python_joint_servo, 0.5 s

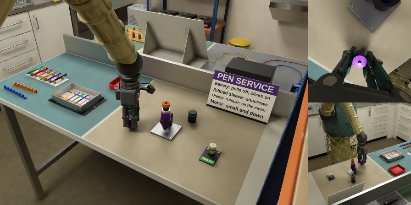R joints 135 -1 8 97 -7 -38 75, 780 -145 43, -1 1 -100, -89 -45 1, 30. Torso joints 604. Base. Camera 193 -623 632, 69 45 -56, 55 -84 1
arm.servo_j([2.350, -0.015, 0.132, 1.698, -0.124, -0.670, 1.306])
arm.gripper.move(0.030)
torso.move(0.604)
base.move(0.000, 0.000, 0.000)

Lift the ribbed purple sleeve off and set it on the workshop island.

arm.servo_j([2.336, -0.016, 0.130, 1.698, -0.125, -0.656, 1.304])
arm.gripper.move(0.025)
